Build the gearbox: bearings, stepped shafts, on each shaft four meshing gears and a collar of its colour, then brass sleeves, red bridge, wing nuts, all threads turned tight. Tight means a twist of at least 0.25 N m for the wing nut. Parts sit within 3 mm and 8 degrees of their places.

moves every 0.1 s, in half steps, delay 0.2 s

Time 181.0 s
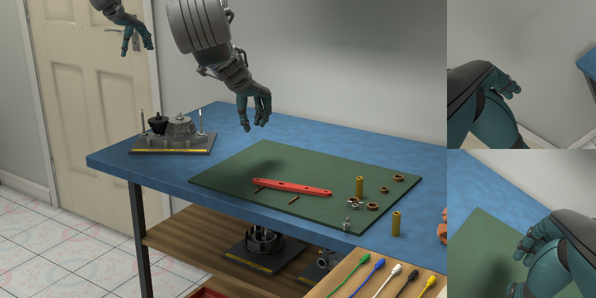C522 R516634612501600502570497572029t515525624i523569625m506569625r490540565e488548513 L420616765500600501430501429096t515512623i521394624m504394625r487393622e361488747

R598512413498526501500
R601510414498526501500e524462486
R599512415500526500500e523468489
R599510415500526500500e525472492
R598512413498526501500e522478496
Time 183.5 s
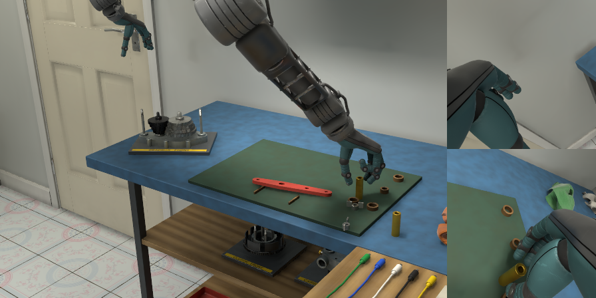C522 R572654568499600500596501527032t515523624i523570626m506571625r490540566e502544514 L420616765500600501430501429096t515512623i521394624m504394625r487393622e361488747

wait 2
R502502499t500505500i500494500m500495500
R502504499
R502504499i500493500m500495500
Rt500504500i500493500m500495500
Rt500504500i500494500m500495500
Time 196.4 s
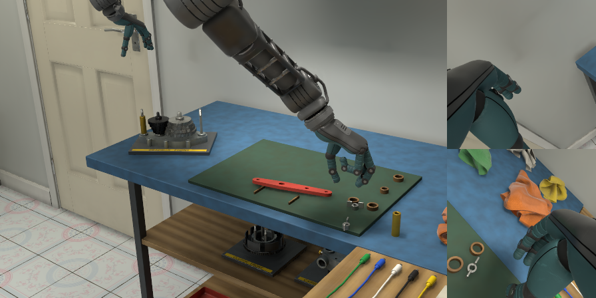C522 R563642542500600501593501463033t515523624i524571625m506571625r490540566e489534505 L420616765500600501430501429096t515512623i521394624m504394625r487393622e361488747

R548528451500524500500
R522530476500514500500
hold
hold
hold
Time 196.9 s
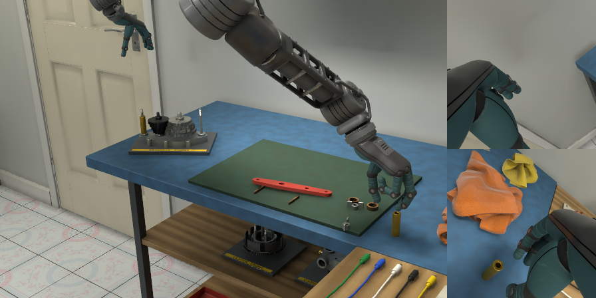C522 R579647526500600501580501440033t515523624i524571625m506571625r490540566e496540510 L420616765500600501430501429096t515512623i521394624m504394625r487393622e361488747

R500500500
R504502503
R516512510499502498500
R529522519
R526530521
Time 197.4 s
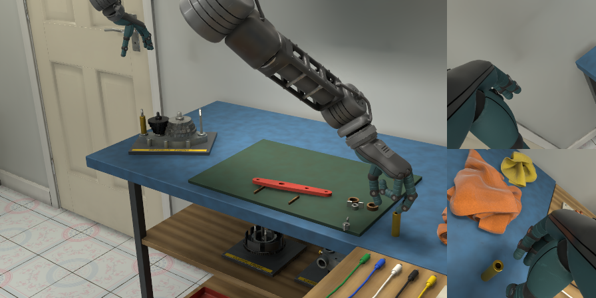C522 R579648526500600500580500440033t515523624i524571625m506571625r490540566e497541510 L420616765500600501430501429096t515512623i521394624m504394625r487393622e361488747

R514532511
R503534501
R500532500
R500518500
R500508500
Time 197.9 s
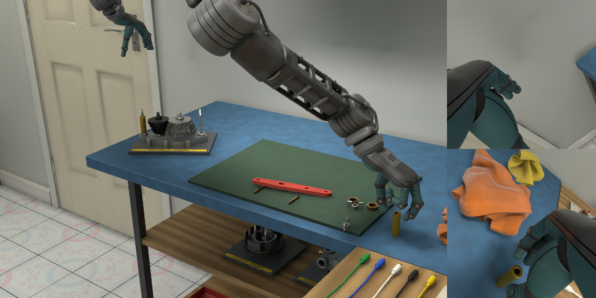C522 R584655529500600500579499439033t515523624i524571625m506571625r490540566e499549517 L420616765500600501430501429096t515512623i521394624m504394625r487393622e361488747

hold
hold
hold
Rt500504500i500495500m500495500
hold
Rt500504500i500495500m501495500
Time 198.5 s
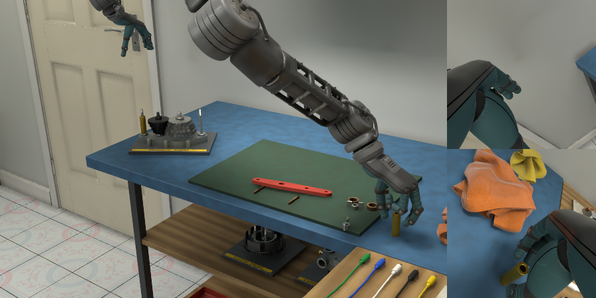C522 R584658529501600500579499439033t515523624i524571625m506571625r490540566e499551518 L420616765500600501430501429096t515512623i521394624m504394625r487393622e361488747

Rt500504500i500495500m501495500
Ri500495500m500495500
Rt500503500i500495500m500495500
Rt500504500i500494500m500495500
Rt500504500i500494500m500495500
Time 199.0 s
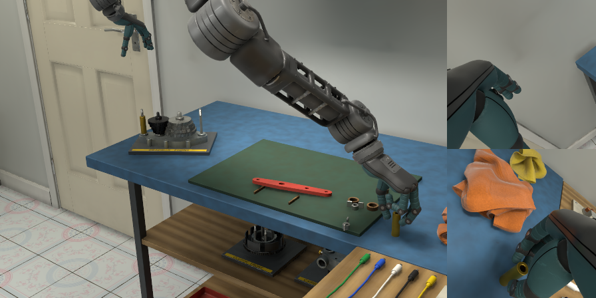C522 R584658529501600500579499439020t515528624i524563626m507563625r490540566e499551518 L420616765500600501430501429096t515512623i521394624m504394625r487393622e361488747

Rt500504500i500494500m500495500
Rt500502500m500495500
Rt500503499i499497499m500498499
Rt501511497i499494498m499496498r500500498
Rt502519494i498492496m499494496r500500497
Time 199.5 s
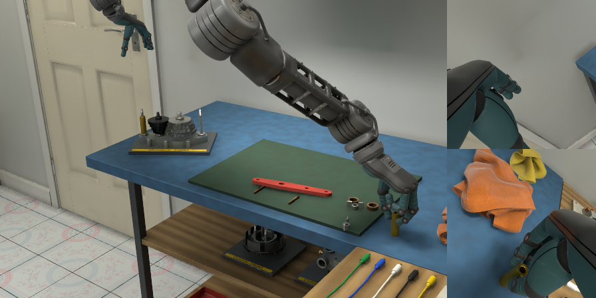C522 R584658529501600500579499439010t515531625i524556626m507557626r490540566e499551518 L420616765500600501430501429096t515512623i521394624m504394625r487393622e361488747

Rt502521493i498490496m499492496
Ri497489496m500491496r500500497
Ri497488496r500500497
hold
Rt502516495i498490496m499492496r500501497
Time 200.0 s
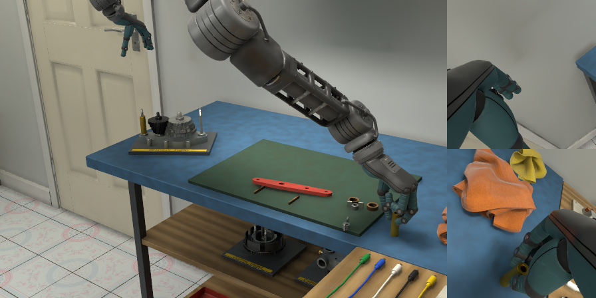C522 R584658529501600500579499439006t515534624i524556626m506556625r490540563e499551518 L420616765500600501430501429096t515512623i521394624m504394625r487393622e361488747

Rt502513496i498491497m499494497
R500494500500498500500r500501497
R498468501500496500500e502470477
R494438507500490500500r500501498e501446460
R473426537500478500500e494430450
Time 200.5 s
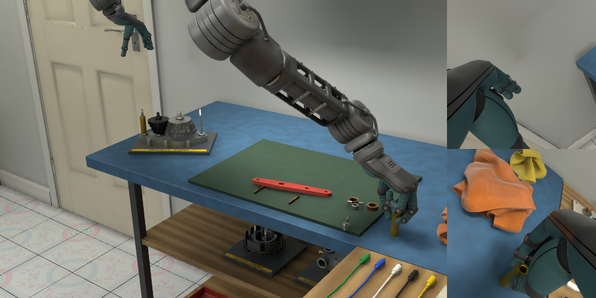C522 R584658529501600500579499439007t514534624i524556626m506556625r490541558e499551518 L420616765500600501430501429096t515512623i521394624m504394625r487393622e361488747

R447432570500464500500t503516495i498490496m500493497r500501499
R426452595500456500500t503517494i498489495r500501499
R420468602500456500500t503519493i498488495m500492496e480466476
R418478607500456500500e484480485
R416480608501454502500e489486490
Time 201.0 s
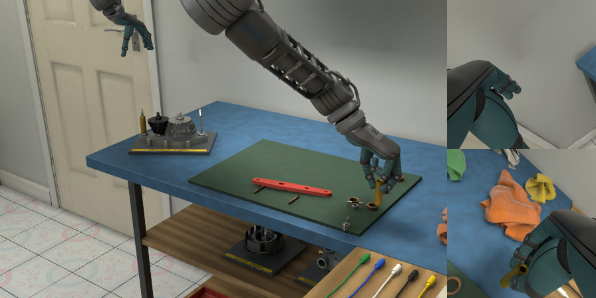C522 R575642541501600499591499458007t515534624i524555626m506556625r490543556e496537508 L420616765500600501430501429096t515512623i521394624m504394625r487393622e361488747

R416482608501454502500e490492494
R417482606500456500500e497498499
R418482607500456500500e500502500
R418480607503456501500e504508505
R418480607503456501500e504516509
